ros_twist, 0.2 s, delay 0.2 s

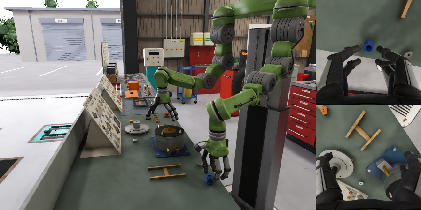R 489 -235 100, 0 0 -100, -40 92 0, 126, tips 19 -88 138, 18 88 138, -18 88 138, -18 -88 138. L 571 284 42, -1 0 -100, -19 -98 0, 37, tips 19 26 147, 18 -26 147, -18 -26 147, -18 26 147. Base. Camera 1107 794 519, -48 -84 -28, -87 50 -1

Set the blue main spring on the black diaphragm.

right_twist: {linear: {x: 0.000, y: 0.000, z: 0.000}, angular: {x: 0.00, y: 0.00, z: 0.00}}
right_gripper: {position: 0.126}
right_thumb: {thumb_x: 0.000, thumb_y: 0.000, thumb_z: 0.000}
right_index: {index_x: 0.000, index_y: 0.000, index_z: 0.000}
right_middle: {middle_x: 0.000, middle_y: 0.000, middle_z: 0.000}
right_ring: {ring_x: 0.000, ring_y: 0.000, ring_z: 0.000}
left_twist: {linear: {x: 0.000, y: 0.001, z: -0.007}, angular: {x: 0.00, y: 0.00, z: 0.00}}
left_gripper: {position: 0.037}
left_thumb: {thumb_x: 0.000, thumb_y: 0.000, thumb_z: 0.000}
left_index: {index_x: 0.000, index_y: 0.000, index_z: 0.000}
left_middle: {middle_x: 0.000, middle_y: 0.000, middle_z: 0.000}
left_ring: {ring_x: 0.000, ring_y: 0.000, ring_z: 0.000}
cmd_vel: {linear: {x: 0.000, y: 0.000}, angular: {z: 0.00}}
